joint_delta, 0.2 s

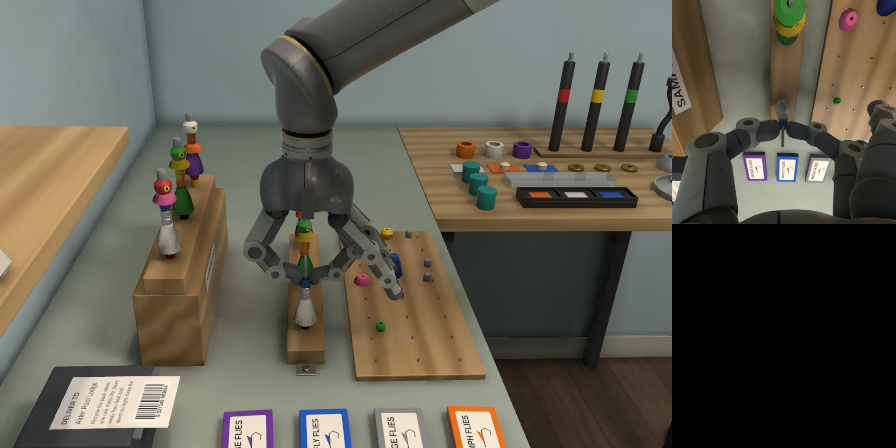R joints -53 51 -53 97 29 67 123, 613 152 89, 0 0 -100, -94 -35 0, 7, tips 0 -17 158, 30 111 167, 0 13 160, -30 111 168. Torso joints 734. Camera 370 827 538, 26 -85 -45, -95 -30 2

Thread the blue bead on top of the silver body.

R499499499500499501500497t500500500i500500500m500498500r500500500
